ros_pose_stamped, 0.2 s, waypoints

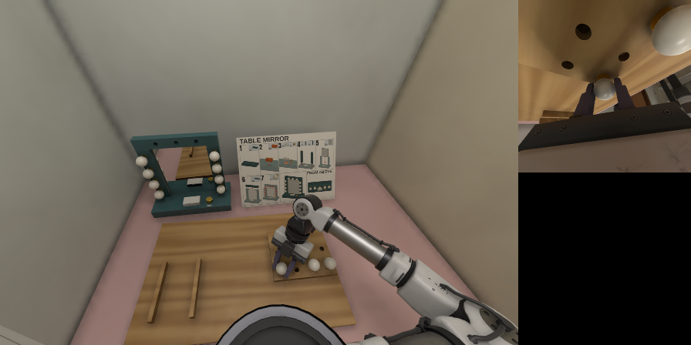R 501 17 54, -46 18 -87, -37 -93 1, 34. Base. Head 15 42. Camera 251 22 676, 72 19 -67, 26 -97 0
pose: {position: {x: 0.5012, y: 0.0165, z: 0.0537}, orientation: {x: -0.949, y: 0.184, z: 0.252, w: 0.045}}
gripper: {position: 0.0340}
base: {forward: 0.0000, left: 0.0000, turn_left: 0.000}
head: {pan: 0.263, tilt: 0.735}

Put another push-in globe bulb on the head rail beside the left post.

pose: {position: {x: 0.5012, y: 0.0166, z: 0.0538}, orientation: {x: -0.949, y: 0.184, z: 0.252, w: 0.045}}
gripper: {position: 0.0000}
base: {forward: 0.0002, left: 0.0001, turn_left: 0.000}
